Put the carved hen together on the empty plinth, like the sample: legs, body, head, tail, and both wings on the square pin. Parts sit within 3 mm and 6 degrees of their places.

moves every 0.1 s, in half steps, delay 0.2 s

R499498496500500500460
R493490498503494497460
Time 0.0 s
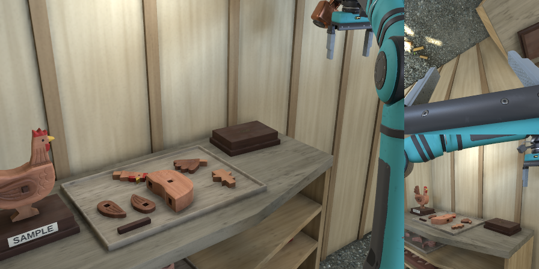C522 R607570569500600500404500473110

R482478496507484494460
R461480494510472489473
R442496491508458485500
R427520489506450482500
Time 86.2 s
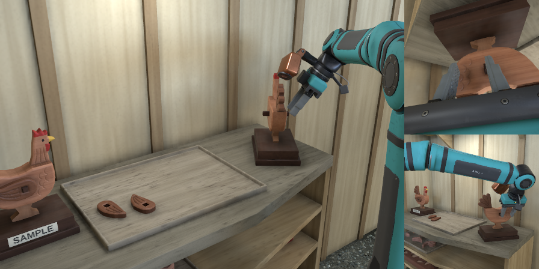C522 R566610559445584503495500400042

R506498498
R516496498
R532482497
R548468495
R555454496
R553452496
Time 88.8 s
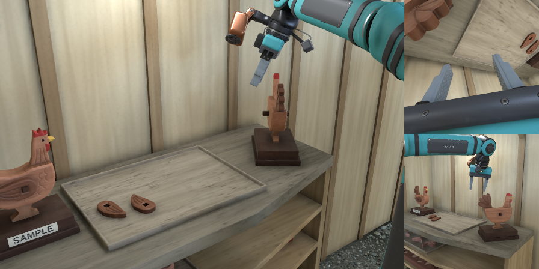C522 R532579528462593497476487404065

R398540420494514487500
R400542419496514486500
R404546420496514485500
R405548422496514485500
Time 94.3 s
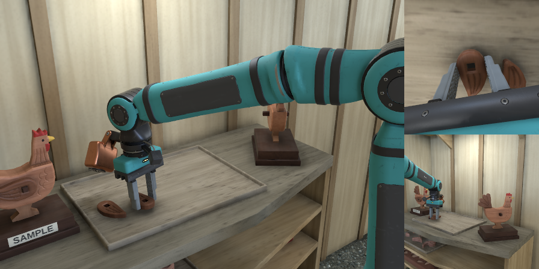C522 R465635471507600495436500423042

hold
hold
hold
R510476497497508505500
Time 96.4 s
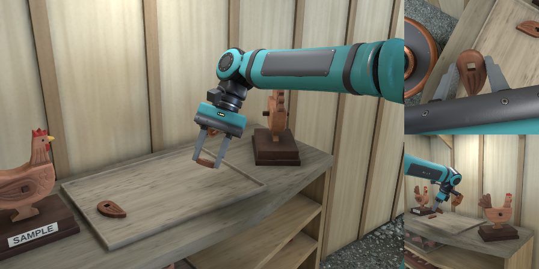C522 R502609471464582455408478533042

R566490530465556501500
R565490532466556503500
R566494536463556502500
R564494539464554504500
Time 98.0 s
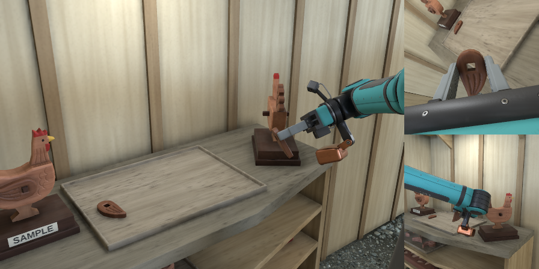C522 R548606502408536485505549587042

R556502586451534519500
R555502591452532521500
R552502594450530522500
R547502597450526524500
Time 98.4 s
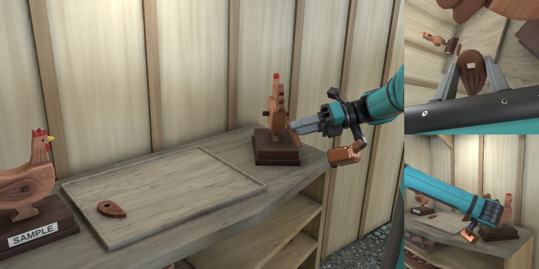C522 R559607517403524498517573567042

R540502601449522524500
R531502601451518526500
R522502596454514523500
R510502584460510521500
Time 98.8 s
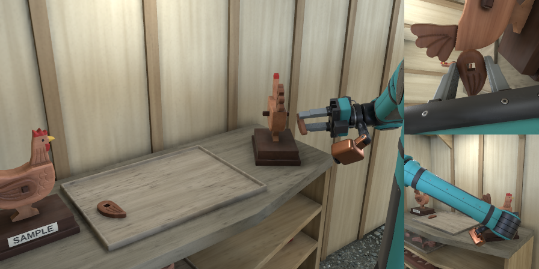C522 R567607533401512509514591539042

R493502566469504517500
R480504549478500512500
R476502527
R480500512
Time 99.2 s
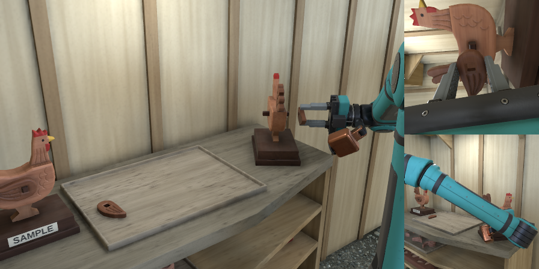C522 R570608549401501514503599514042

R490498501498500501500
hold
hold
hold
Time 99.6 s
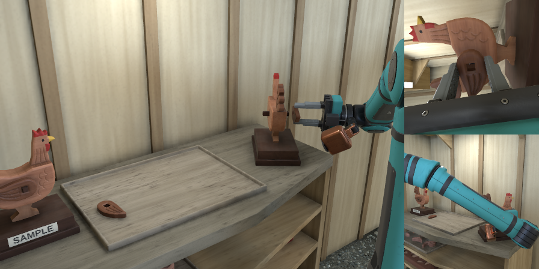C522 R567609553401499513500600509042

hold
hold
R495498495
hold
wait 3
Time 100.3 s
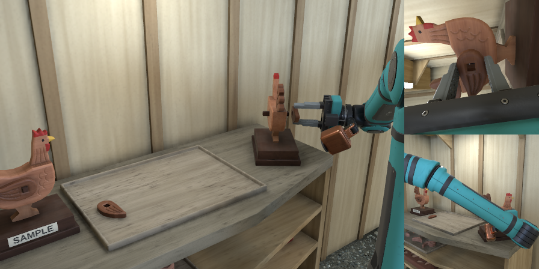C522 R566609553401499513500600508042

R498498499500502500500
R494500500
R492500500
R489498499
R489498499
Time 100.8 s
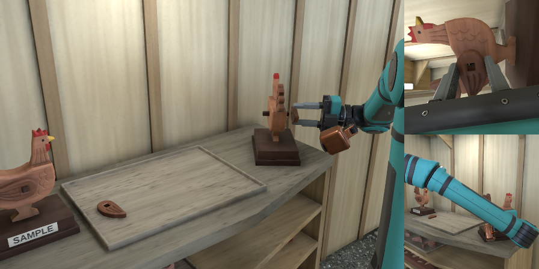C522 R566609553401499514500600508042

R489496499
R491498498
R491498498
R493498498
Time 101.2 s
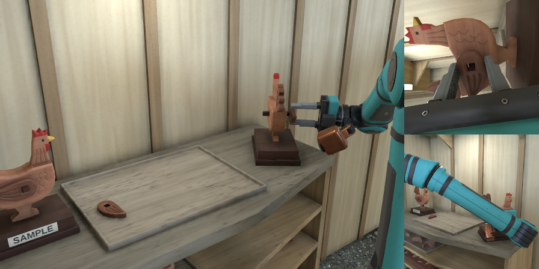C522 R564609553401499514500600508042

R493496498
R495496497
hold
hold
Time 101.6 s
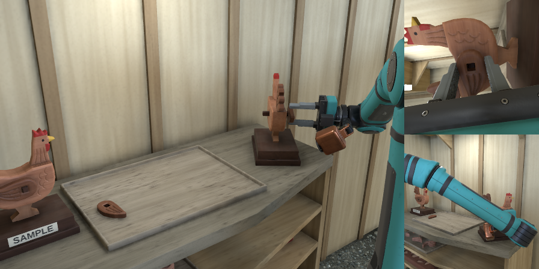C522 R563609553401499514500600508042

hold
R498498499
R495498497
R491498498
R487498497
R485498498
R485498498
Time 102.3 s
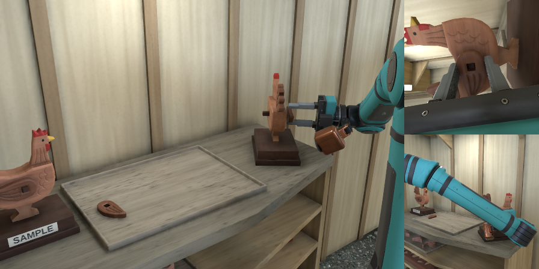C522 R562609553401499514500600508042

hold
R493496498
hold
hold
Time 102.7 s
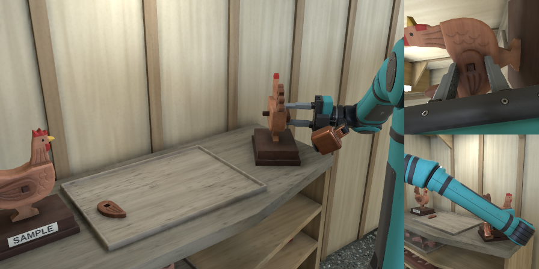C522 R560609553401499514500600508042

R498498499
hold
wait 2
R499498496500502500517
hold
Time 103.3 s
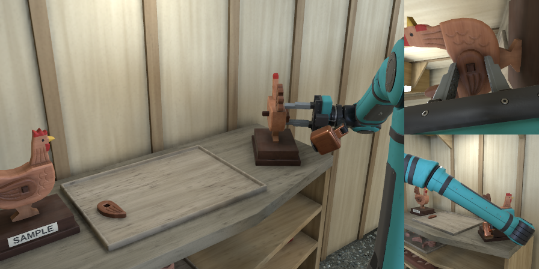C522 R560609553401499514500600508042

hold
hold
R501498498
R506498498
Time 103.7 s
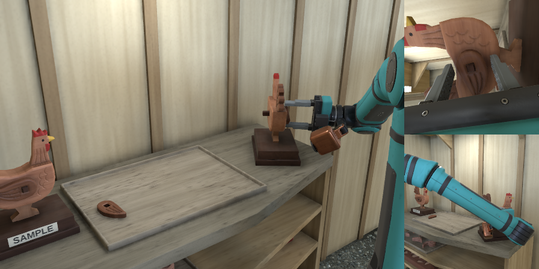C522 R560609553401499515500600508059

R515498496
R533498493
R551496490
R572496489
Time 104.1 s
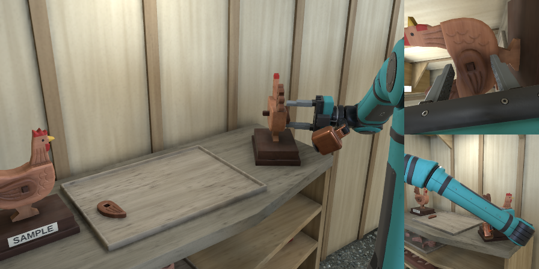C522 R561609553401499515500600508059

R574498490
R554498492
R526498495
hold
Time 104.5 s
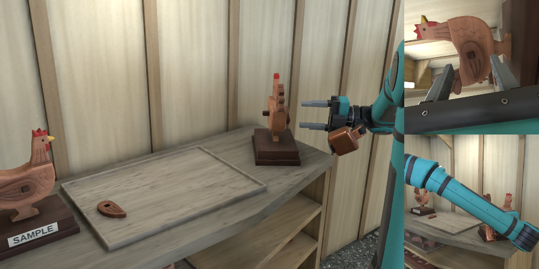C522 R573609552401499515500600508059

hold
R507492488508502492506
R516486475516504481500
R511482456527504468500
R497484443533502460500
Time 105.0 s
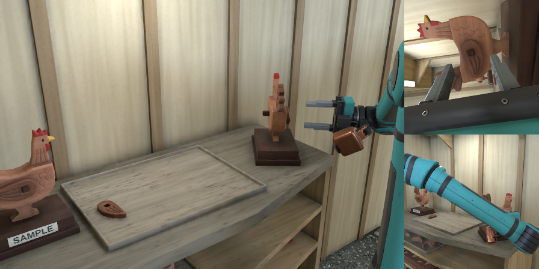C522 R575609551401500515501600509060

R478490433537498453500
R464494429538494450500
R456496427540488450500
R447498425541484452500
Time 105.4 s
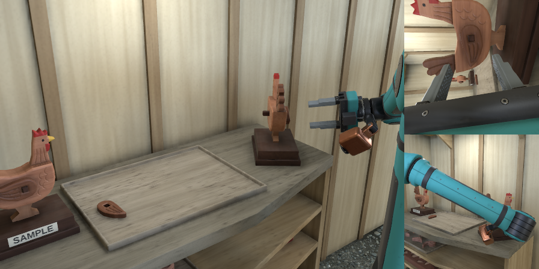C522 R576607543403518518522594526065

R443500426539480454500
R439502425540476456500
R435502428539472459500
R434502431539470461500
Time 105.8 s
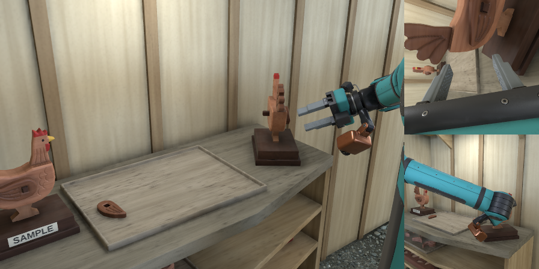C522 R567607530411541517544575549065

R432502433540466462500
R430502434538464465500
R429502436539462467500
R429502436537460469500
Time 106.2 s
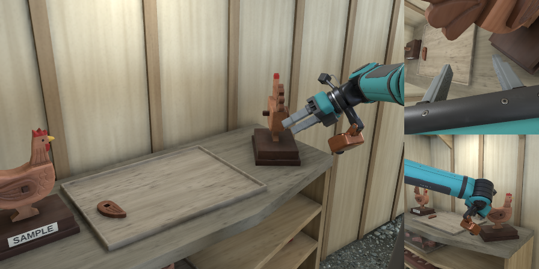C522 R555608519420559514549549572065

R430504438538458471500
R428502441536456472500
R427504443534454474500
R427504445535452476500
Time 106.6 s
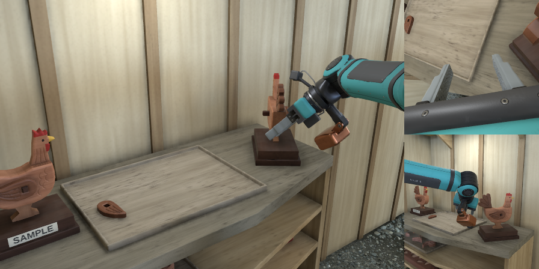C522 R542608508430571511536521591065

R428504447536452478500
R428504449534452480500
R428504449534450480500
R426504449534450480500
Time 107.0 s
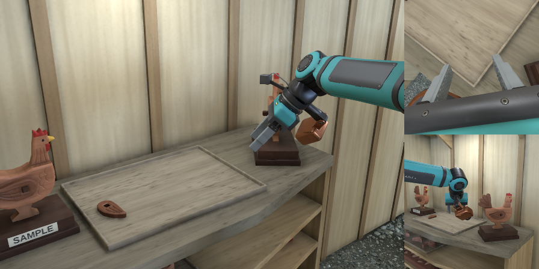C522 R529610499440579508510497599065

R427504451535448482500
R425504452533448483500
R425506454533448485500
R424506454533448485500
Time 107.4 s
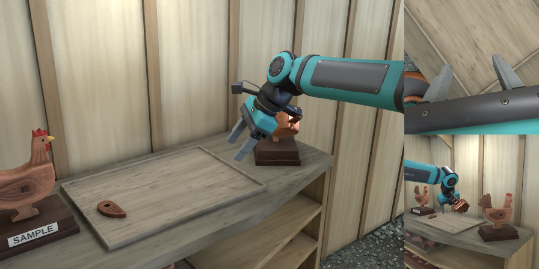C522 R517611491448585508478477595065

R424508456533448485500
R425508458533448485500
R423508461533448485500
R423508461534448487500
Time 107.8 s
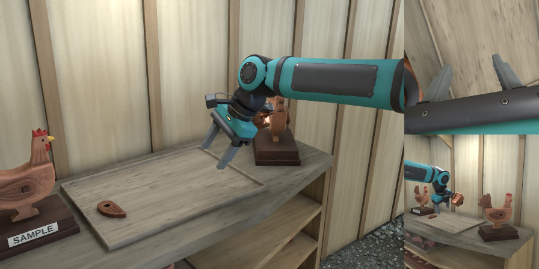C522 R503612483454588510447464577065

R421508461534448487500
R424510463534448487500
R422508463534446487500
R422510465534448487500
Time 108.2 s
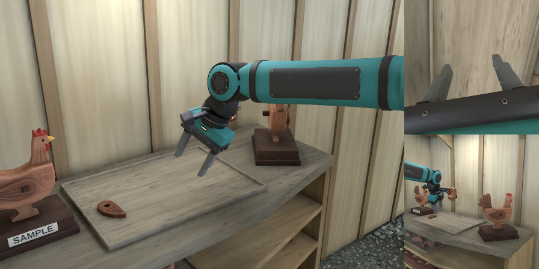C522 R490614477459590515423457548065

R421510467534448487500
R423512469536448486500
R424512471536448486500
R426514472538448486500
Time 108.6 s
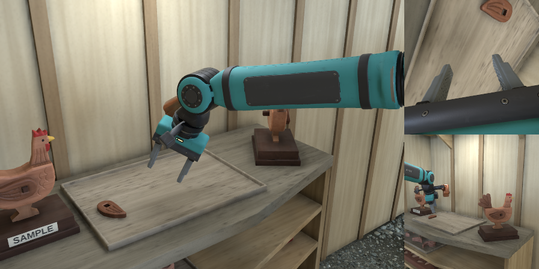C522 R476616471462590521410459512065

R427514474538450486500
R428514478538450486500
R431516481538452486500
R438518486538452486500
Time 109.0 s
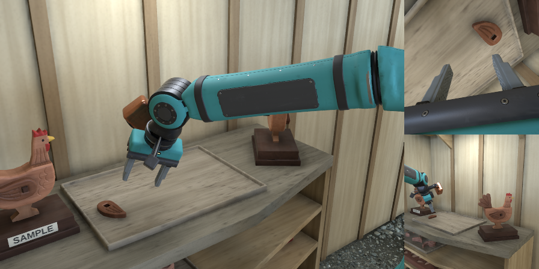C522 R462619467463588529408469475065

R447518489534456487500
R459518494530462488500
R468518498524470489500
R477520500518478491500
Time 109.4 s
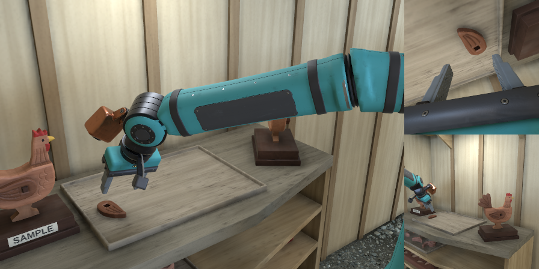C522 R451622464461584538418487444065

R486514502511488493500
hold
R500498500
hold
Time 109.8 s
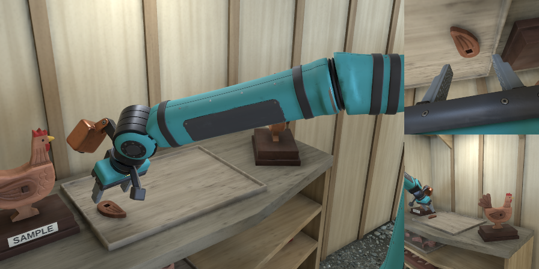C522 R446626465461582542427500432065

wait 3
R504496501
R506496500
hold
hold
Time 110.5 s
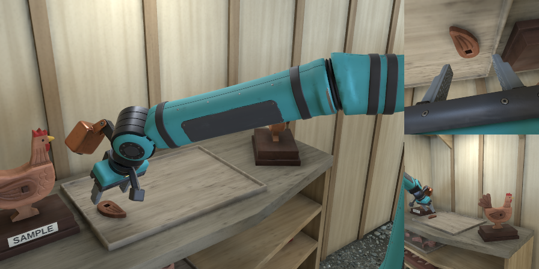C522 R446626465461582542427500432065

hold
R497508505
R492520510
R486534516
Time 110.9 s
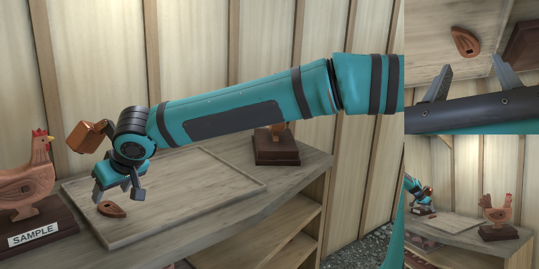C522 R446626465461582542427500432065

R484540519
R484538519
R486534518
R491524513
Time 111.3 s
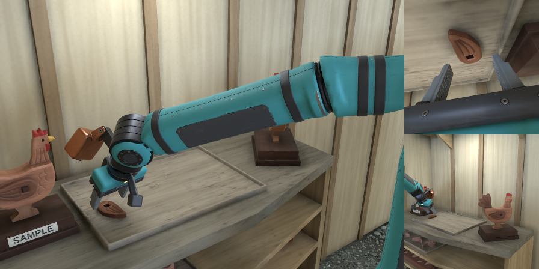C522 R443632468461582542427500432065

R494518510
R497510505
R499504502
R500500500
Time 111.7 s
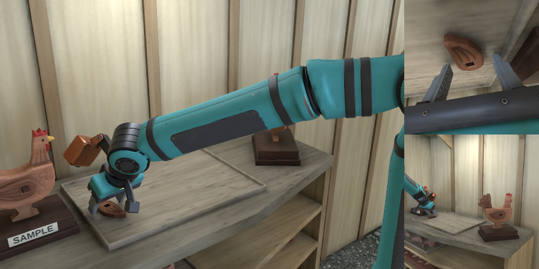C522 R441637470461582542427500432065

hold
R502498499500498500460
R502498499500498500460
R502498499500498500460
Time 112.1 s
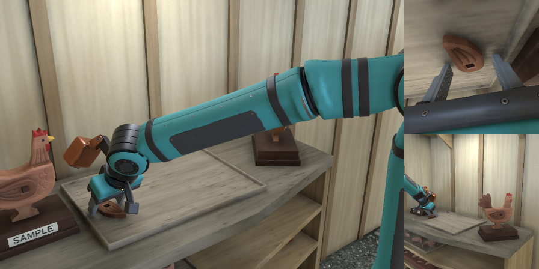C522 R441637471461582542427500432063

R502498499501500502490
R502496499501500502490
R504496499500500500490
R503490497
R501484498
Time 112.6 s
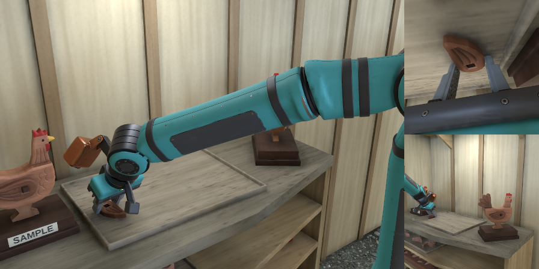C522 R441637471461582542428500431042

R501474498
R502464499
R502464499
hold
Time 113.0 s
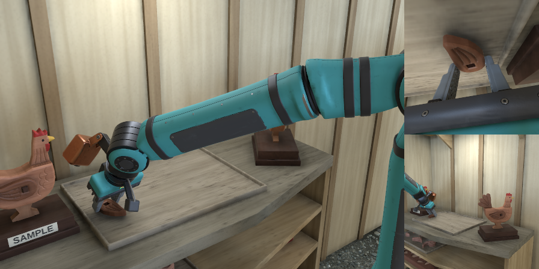C522 R441635471461582541428500431042

R502490499
hold
hold
R516480512509500495500
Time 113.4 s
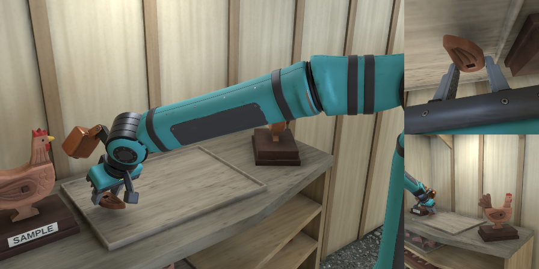C522 R441631471461582541428500431042

R530462527516502490500
R553452552525504479500
R569456571528508472500
R584464587530510465500
R594468595529514463500
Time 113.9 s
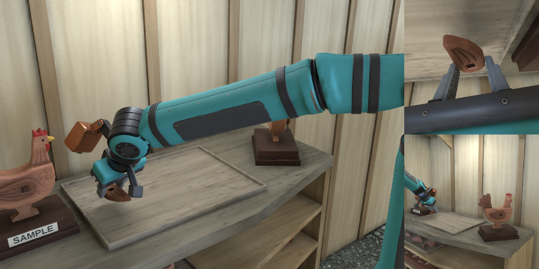C522 R445627475466581548427509432042

R599472598529516463500
R601474597529520463500
R601478599527522462500
R603478597527524462500
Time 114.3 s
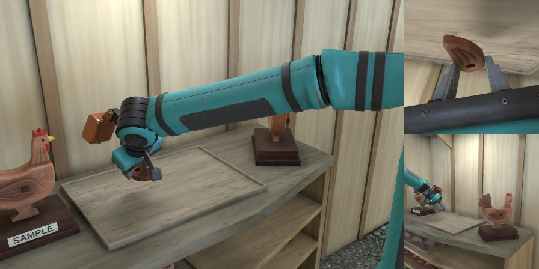C522 R460622490486577562428535440042

R603478597525524460500
R602478595525524460500
R602478595523526461500
R602480593521526461500
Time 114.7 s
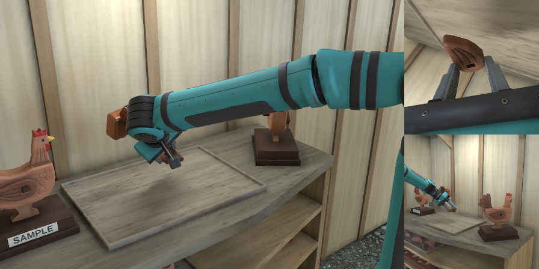C522 R477618507511567573432559456042

R601480591520528459500
R602480588520528459500
R600480587520530457500
R599480585518530458500
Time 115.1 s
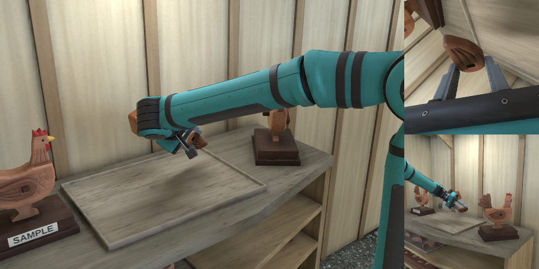C522 R495615523536553577443578474042

R598480581518532458500
R600480579518532458500
R599482575517532456500
R595482570515530457500
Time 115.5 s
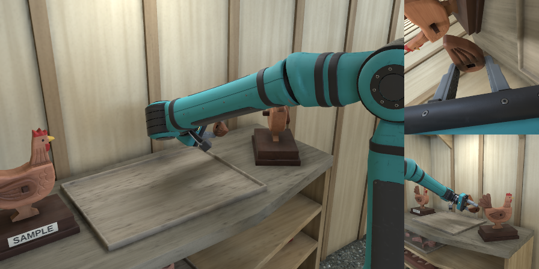C522 R512612538560534572460591491042

R586486560512528460500
R579488549511524464500
R570492535509520471500
R560496523506516478500
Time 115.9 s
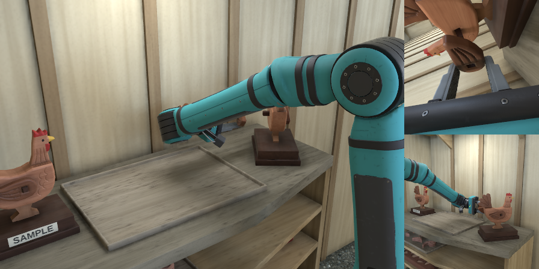C522 R528609550578510562484599504042

R542498509505510486500
R526498503
R512498499
hold
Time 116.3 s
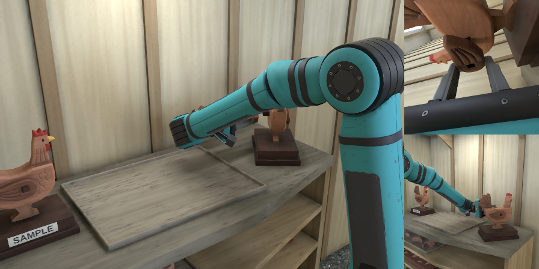C522 R539609555584496553499600509042

R504498499
hold
hold
R504498501506500500500
R509498502513500501500
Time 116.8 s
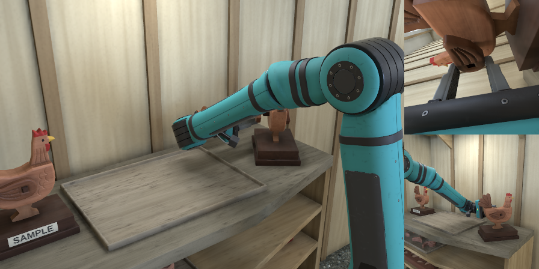C522 R540609555585495553500600509042

R511498501
R512498499
R512498497502500499500
R512498499
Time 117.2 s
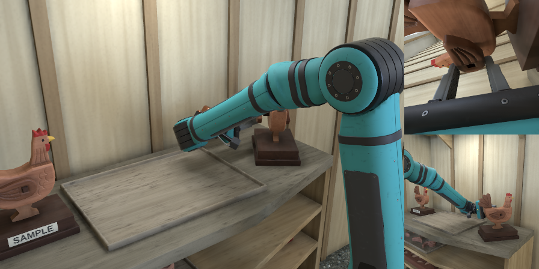C522 R541609556585492553500599514042

R510498499
R510498499
hold
R508498498
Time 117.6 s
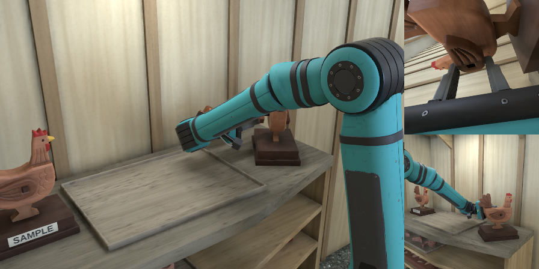C522 R543609556585492552501599515042

hold
hold
hold
R506498498
R508496498
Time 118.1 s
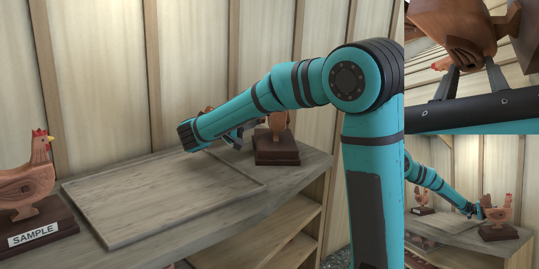C522 R543609556585492553501599515042

R514496498
R516496498
R518498499
R518498497
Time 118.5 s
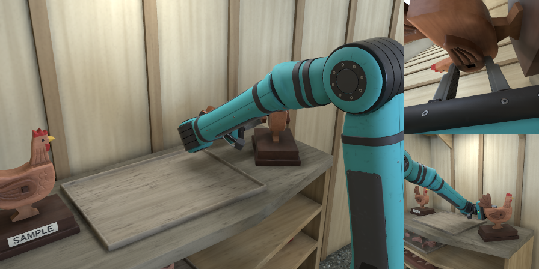C522 R545609556585492553501599515042

R514498498
R510498497
hold
hold
